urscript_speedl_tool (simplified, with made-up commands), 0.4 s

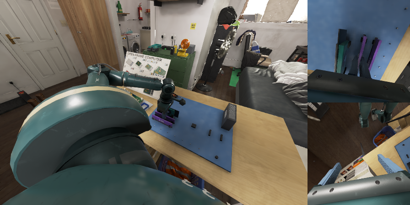R 397 201 -148, 0 100 1, -54 -1 84, 110. L 65 461 423, -1 100 1, -53 0 -85, 7. Base. Head 57 40. Camera 496, 0 64 77, 100 0 0

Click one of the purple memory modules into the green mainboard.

right: speedl(in_tool([0.000, 0.000, 0.000, 0.00, 0.00, 0.00]), a=5)
right: rq_move(0)
left: speedl(in_tool([0.001, -0.002, -0.001, 0.00, 0.00, 0.00]), a=5)
left: rq_move(254)
set_base([0.000, 0.000, 0.000])
set_head([0.00, 0.00])
